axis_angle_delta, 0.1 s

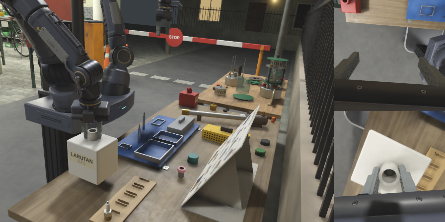R 297 -309 184, -10 18 -98, 88 47 0, 34. L 160 465 472, 0 0 -100, 0 -100 0, 110. Base. Camera 849 -965 592, -38 86 -35, 90 43 7

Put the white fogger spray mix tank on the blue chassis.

right position: 4.5 3.8 2.9; rotation: -0.01 -0.01 -1.00 18.6; gripper: 2.5
left position: -0.1 0.0 0.0; rotation: -0.97 -0.26 0.02 0.1
